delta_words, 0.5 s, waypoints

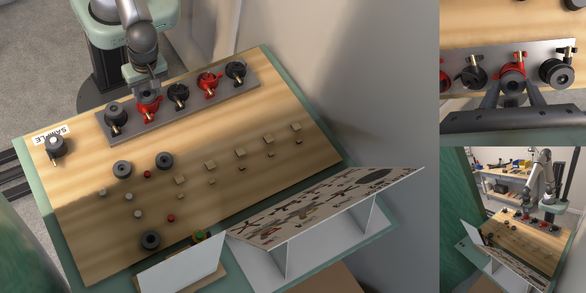R -121 1103 806, 0 100 0, -87 0 -48, 49. Camera 1988, 6 86 50, 100 -7 0

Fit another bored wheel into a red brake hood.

R down 9 tipaway 0 close 13
